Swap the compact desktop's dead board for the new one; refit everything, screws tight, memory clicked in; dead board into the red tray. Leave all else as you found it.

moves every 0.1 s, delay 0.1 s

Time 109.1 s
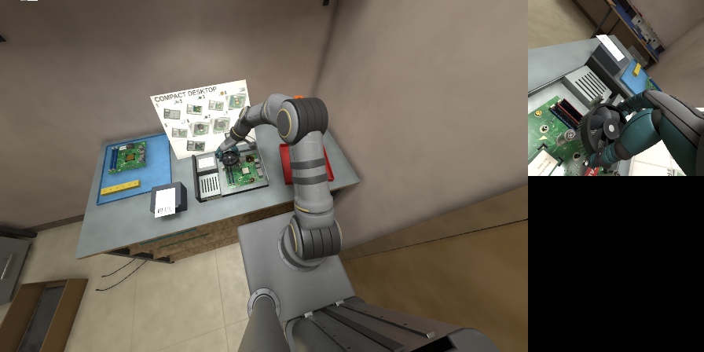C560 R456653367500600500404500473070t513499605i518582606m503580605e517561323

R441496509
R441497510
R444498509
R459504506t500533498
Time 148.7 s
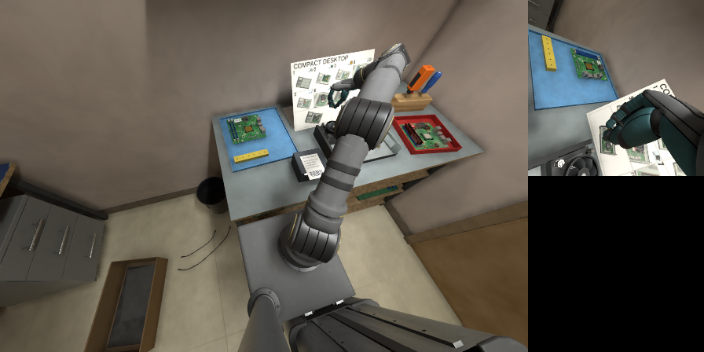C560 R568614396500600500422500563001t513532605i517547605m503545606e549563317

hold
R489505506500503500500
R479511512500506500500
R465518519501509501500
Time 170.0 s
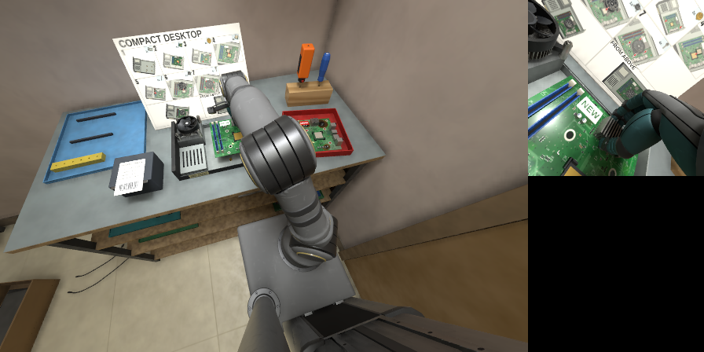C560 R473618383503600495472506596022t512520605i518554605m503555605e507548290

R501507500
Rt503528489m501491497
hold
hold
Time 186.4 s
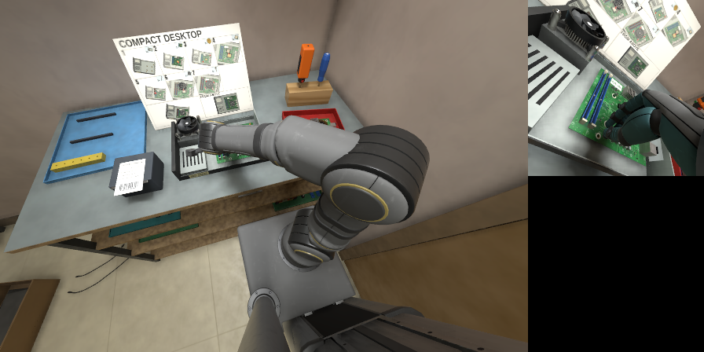C560 R471619346500600500499500600000t514534605i518547605m504547606e533541278

R501515501
R501515501
R501511501
hold
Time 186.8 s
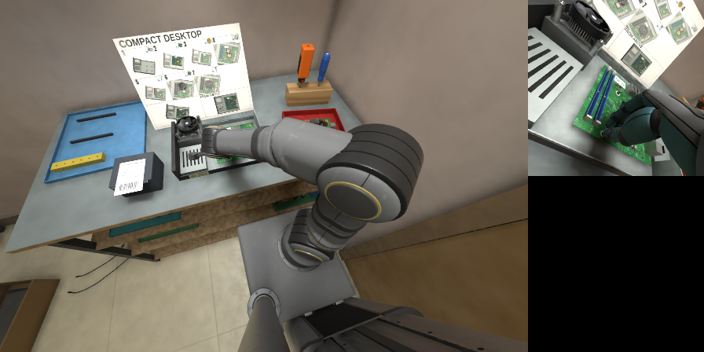C560 R471624346500600500498500600000t514534605i518547605m504547606e531541279

hold
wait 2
R500501501
hold
R500502501
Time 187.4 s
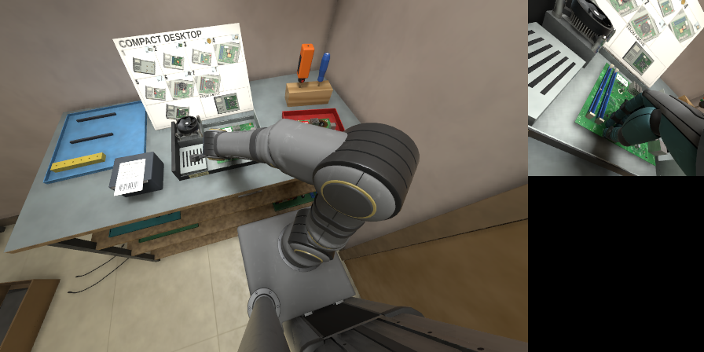C560 R471625346500600500498500600000t514534605i518547605m504547606e530541279

R500502501
R500502500
R500503500
hold
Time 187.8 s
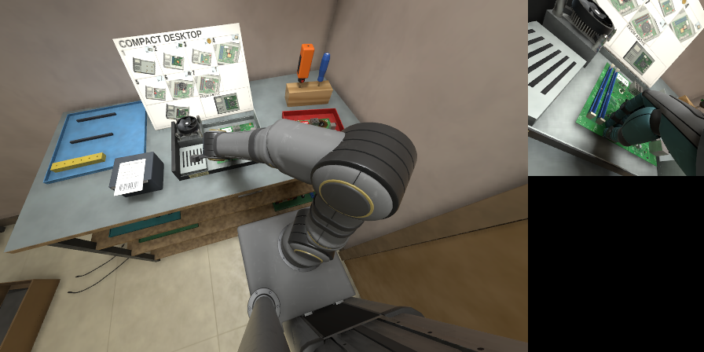C560 R471626347500600500498500600000t514534605i518547605m504547606e530541279

hold
hold
R501499501499501500500
R500498500
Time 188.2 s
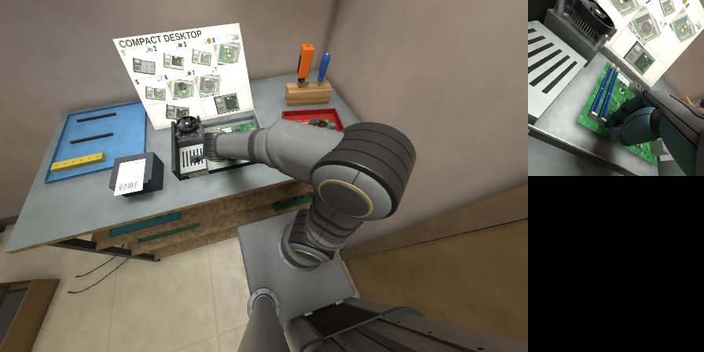C560 R471626346500600500498500600000t514534605i518547605m504547605e529541280

hold
R500499500t498505498i499497499m500496499
hold
R501499501
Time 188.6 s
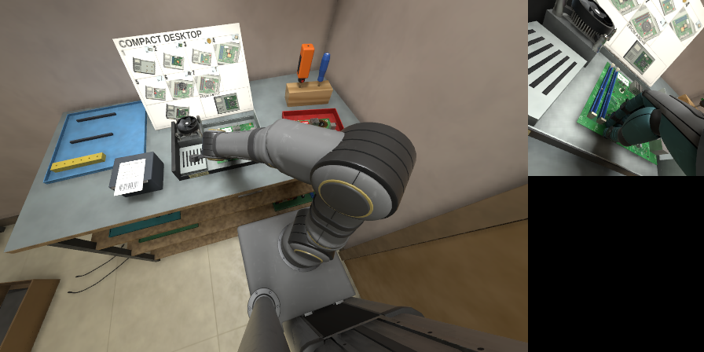C560 R471626346500600499499501600000t514534605i518547605m504547606e530541279

hold
hold
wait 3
R500501500
hold
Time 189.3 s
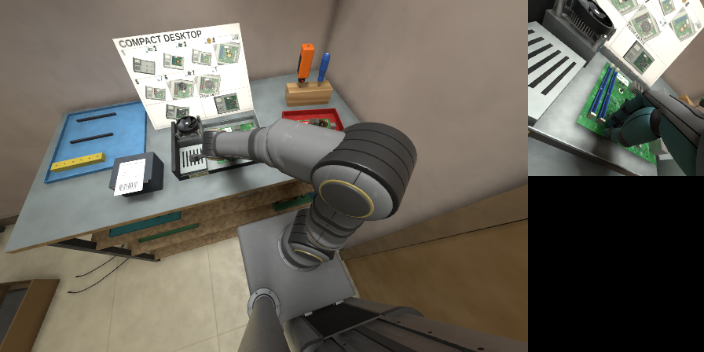C560 R471625346500600499499501600000t513534605i518547605m503547606e530541279

R500502500
R501502501
hold
hold
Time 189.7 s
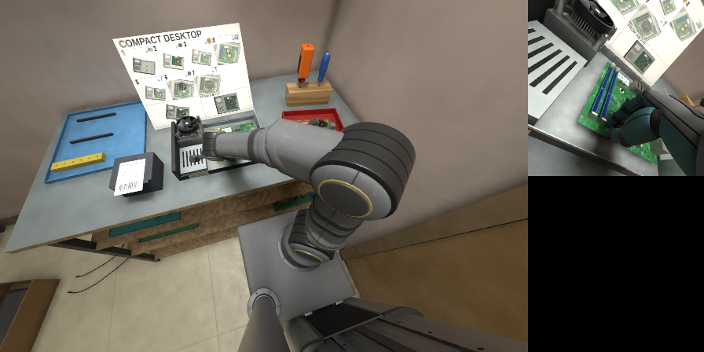C560 R471626346500600500499500600000t513534605i518547605m503547606e529541279

R501499501
R502498501
hold
R502498502
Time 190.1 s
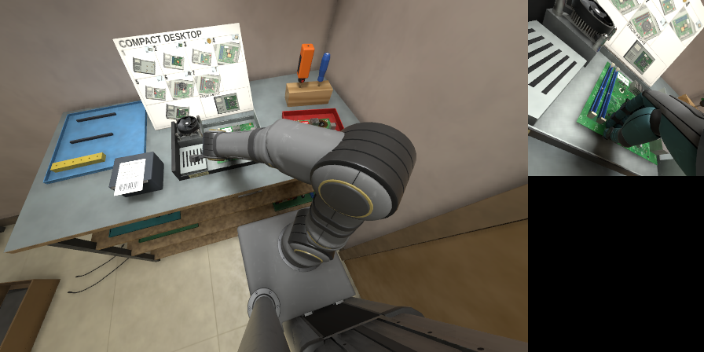C560 R471626346500600499499501600000t513534605i518547605m503547606e530541279

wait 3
R500500500
hold
R500501500
hold
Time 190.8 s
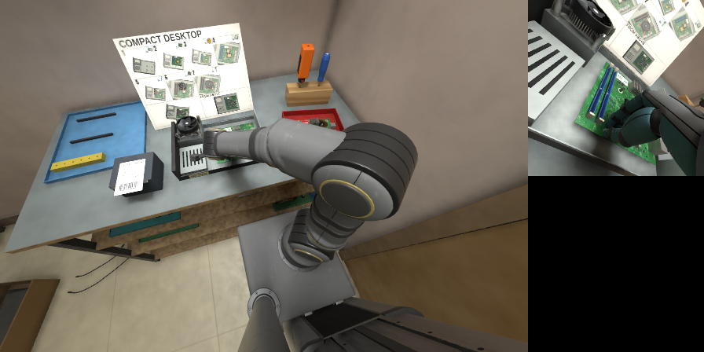C560 R471625346500600499499501600000t513534605i518547605m503547606e530541279

R500502501i500499500m500495497
R501502501
R501502501
hold
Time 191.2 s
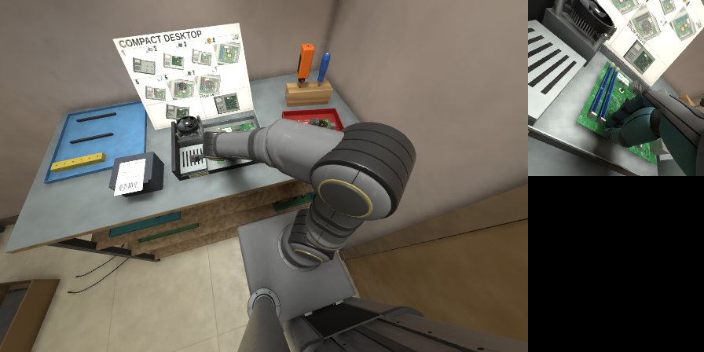C560 R471626346500600499499501600000t513534605i518547605m503546605e530541280

hold
R500499501501500499500
R500497502i500497499m501497499
hold
R500497502
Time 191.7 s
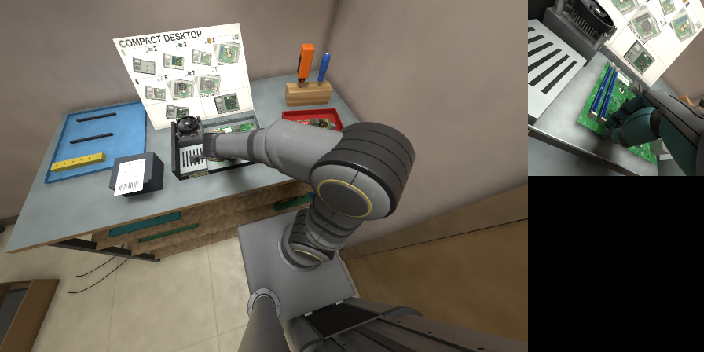C560 R471626346501600500499500600000t513533605i518547605m503545605e529541280

R500498501
Rt500507498m500498499
hold
hold
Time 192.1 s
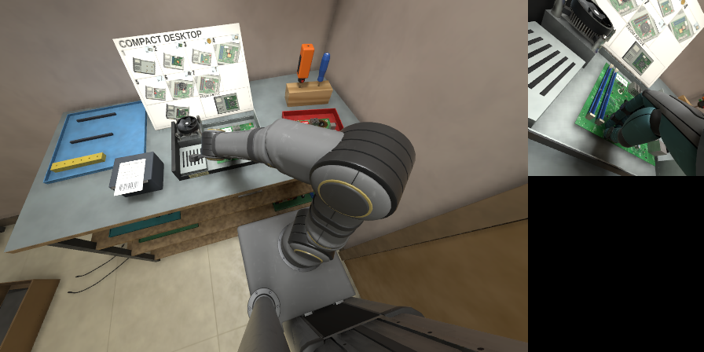C560 R471625347501600501499499600000t513535604i518545605m504545605e529541280

R500502500
R499503500
hold
R499504500
R500505500
hold
R500505501
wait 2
R500505500499500501500
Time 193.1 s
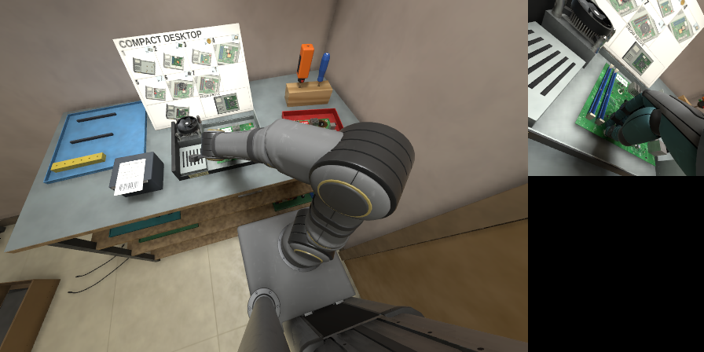C560 R470625347501600501499499600000t512538603i518546605m503545605e529541280

R501505499
hold
hold
R500505500499500500500
hold
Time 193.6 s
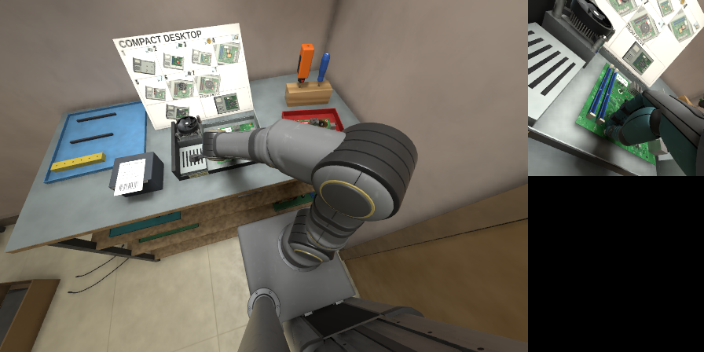C560 R471625346500600500499500600000t513538603i518546605m503546605e530541279

hold
hold
R501506499
hold
R501507499
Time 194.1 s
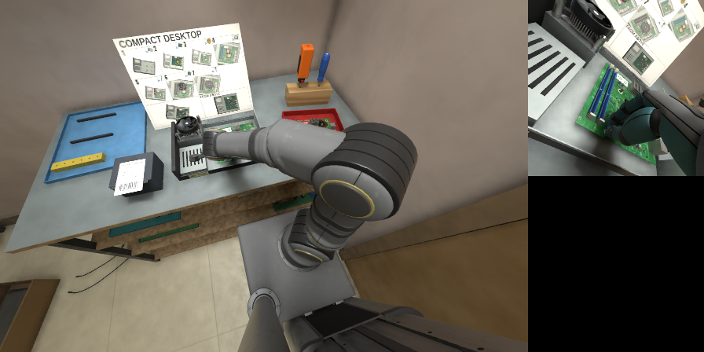C560 R470625346499600500499500600000t513539603i518546605m503546605e530541279

R501508499
R501509499
hold
hold
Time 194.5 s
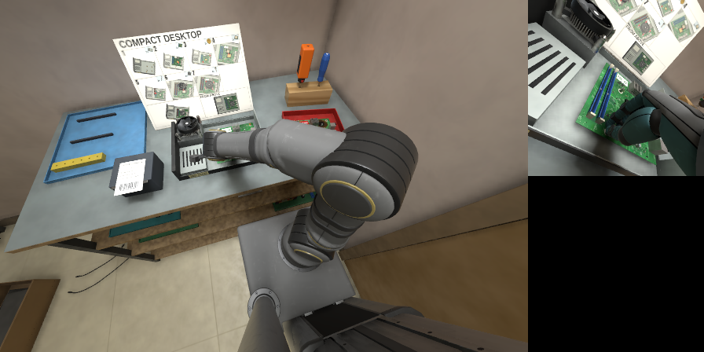C560 R471625346499600500498500600000t513539603i518547605m503546605e530541279

hold
R501507499
R501504499
R501502500
R501499500
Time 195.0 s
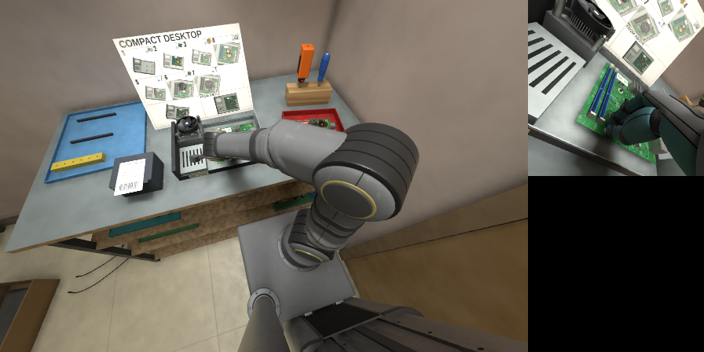C560 R471625346499600500498500600000t513540603i518547605m503546605e530541279

R501495500
R500490500
R500485500t500501500
R500484500
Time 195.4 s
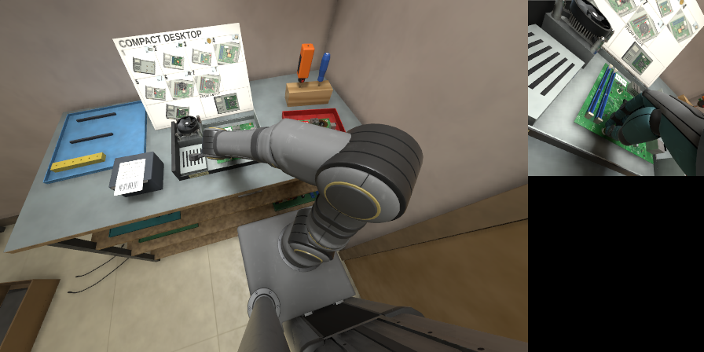C560 R471623346500600500499500600000t513538603i518547605m504544605e531541279

R501488500t500502499
hold
Ri499497499
hold
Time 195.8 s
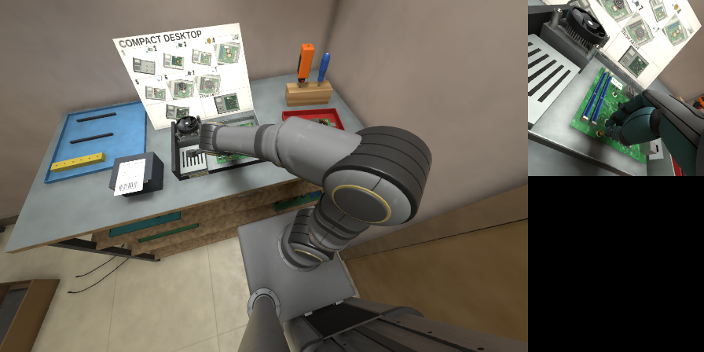C560 R471620346500600500499500600000t513538603i518546605m504544604e533541278

Rt500501500i500498500
hold
Rt501500500i500501500
Rt500490502i500512502m500494494
Rt500476504i500525503m501489480
Rt499459501i497535500m502491466
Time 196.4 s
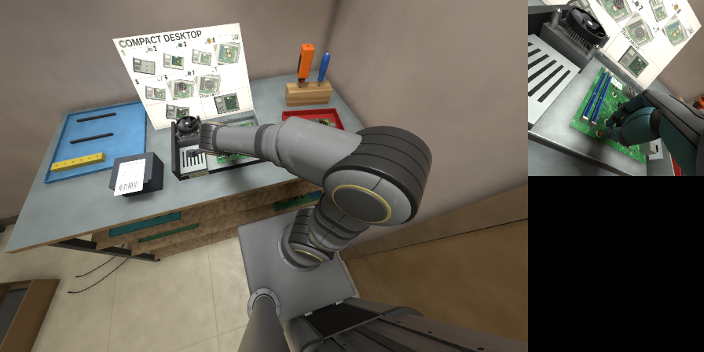C560 R471620346500600500499500600001t513533605i518552606m503541601e533541278

Rt501468500i497531497m501497468
Rt501476497i496520496
Rt500485497i497510497
Rm500501497
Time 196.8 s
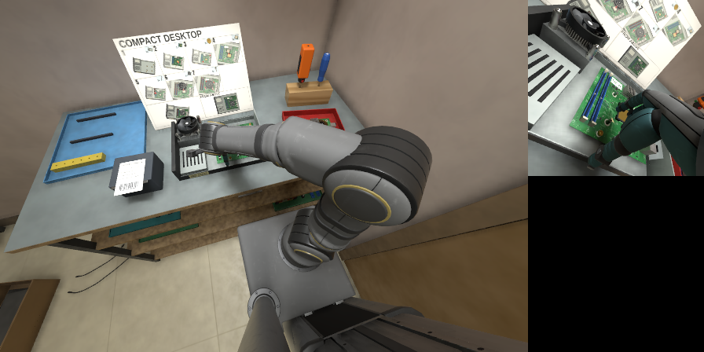C560 R471620346500600500499500600051t513497605i514587605m505535566e533541278

Rm500502497
hold
R500493501t500499500
R500480501
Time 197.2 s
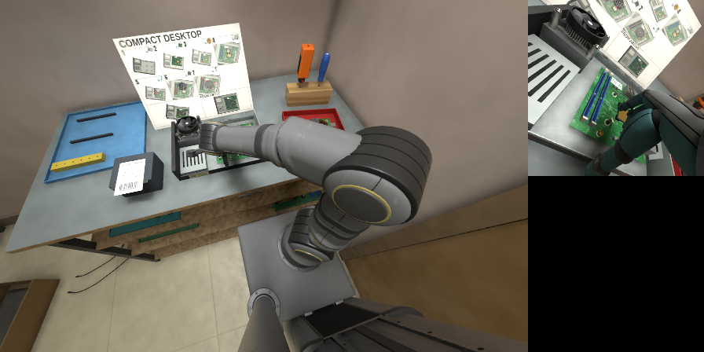C560 R471620346500600500499500600061t513490603i513589604m505536563e533541278

R500462501t500509500i500495501e515500498
R500447501500499500500t501514496i500490499
R501437501t500512494i500489496
R501433501t500511489i500488489
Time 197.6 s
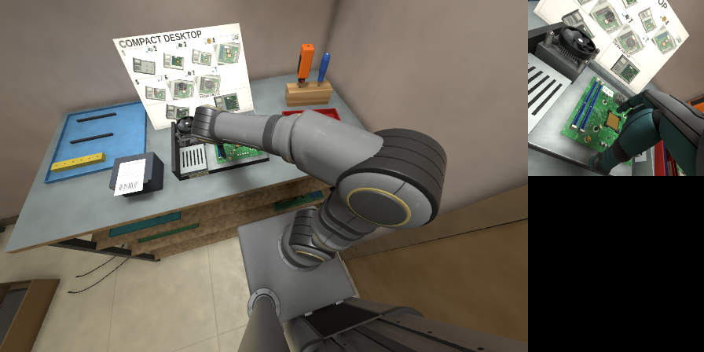C560 R471607346499600500498500600046t513500602i513581604m505537563e537541277

R502431501500499500500t500509490i500489488
R504431502500498500500t500508498i500493500m500500499
R510433504t500500498i500501499
R520437507500498499500t500502498i500499498
